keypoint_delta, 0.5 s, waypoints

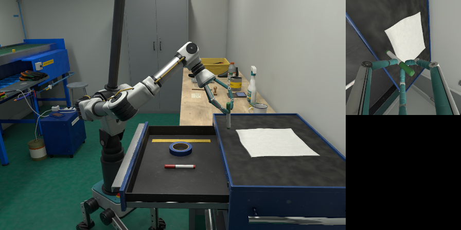R 231 399 1105, 57 75 -34, 35 -59 -73, 22, tips 0 -25 199, 13 4 196, -13 4 196. Base. Camera 646, -1 35 94, 100 2 0

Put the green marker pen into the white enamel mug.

R499500500507490489496508511t500500500i488499496m511498496 B486576667
